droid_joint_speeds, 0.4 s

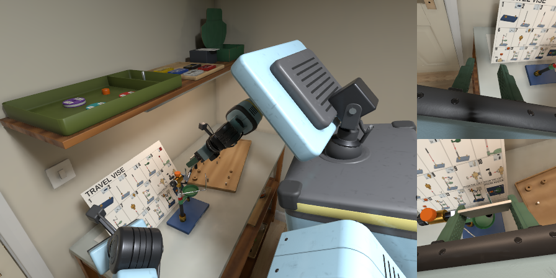R joints 127 34 -111 118 -123 70 93, 532 -124 268, 70 1 -71, 1 -100 0, 69. L joints 60 75 -29 131 -116 68 37, 478 323 318, 76 -20 -62, -26 -97 0, 40. Torso joints 494. Base. Camera 86 508 782, 45 -75 -48, -87 -49 -4

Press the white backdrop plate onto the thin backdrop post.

[-0.09, -0.08, 0.01, -0.31, -0.01, -0.12, -0.18, 0.46, 0.00, 0.00, 0.00, 0.00, 0.00, 0.00, 0.00, 0.64, 0.000, 0.000, 0.000, 0.000]
